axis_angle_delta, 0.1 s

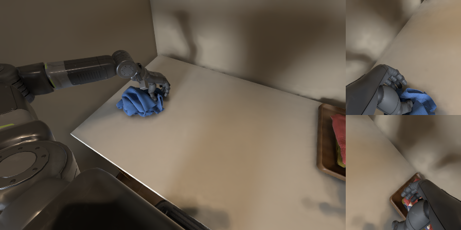R 414 -304 940, 0 0 -100, 94 34 0, 60, tips 15 9 124, 21 84 126, 4 85 125, -12 85 122, -28 87 109. L 462 355 845, 0 0 -100, -90 44 0, 36, tips 15 -21 124, 21 -72 125, 4 -73 125, -12 -73 122, -27 -75 109. Base. Head 32 49. Camera 100 41 1321, 49 35 -80, 52 -85 -5

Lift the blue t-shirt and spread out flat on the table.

right position: 0.0 0.0 0.0; rotation: 0.82 0.57 0.02 0.1; gripper: 6.0; thumb: 0.0 0.0 0.0; index: 0.0 0.0 0.0; middle: 0.0 0.0 0.0; ring: 0.0 0.0 0.0; little: 0.0 0.1 0.0
left position: 0.0 -0.1 -0.7; rotation: -0.17 -0.87 0.47 0.1; gripper: 3.6; thumb: 0.0 -0.1 0.0; index: 0.0 0.0 0.0; middle: 0.0 0.0 0.0; ring: 0.0 0.0 0.0; little: 0.0 0.0 0.0
base: 0.0 0.0 0.0
head: -0.1 0.0
